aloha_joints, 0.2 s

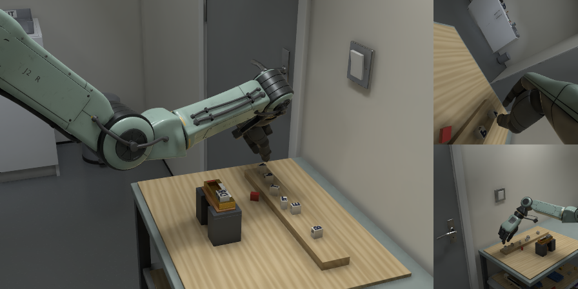R joints -12 37 61 40 -74 -92, 744 269 89, 37 10 -92, -7 99 8, 10, tips 19 36 149, 21 77 150, 8 53 90, -13 49 80. Torso joints 694. Base. Camera 151 -805 676, 37 83 -42, 91 -40 1
[-0.203, 0.645, 1.071, 0.691, -1.286, -1.612, 0.09, 0.019, 0.036, 0.149, 0.021, 0.077, 0.150, 0.008, 0.053, 0.090, -0.013, 0.049, 0.080, 0.694, 0.000, 0.000, 0.000]

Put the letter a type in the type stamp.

[-0.222, 0.660, 1.037, 0.640, -1.265, -1.600, 0.09, 0.020, 0.036, 0.148, 0.021, 0.078, 0.150, 0.007, 0.053, 0.089, -0.013, 0.049, 0.080, 0.694, 0.000, 0.000, 0.000]
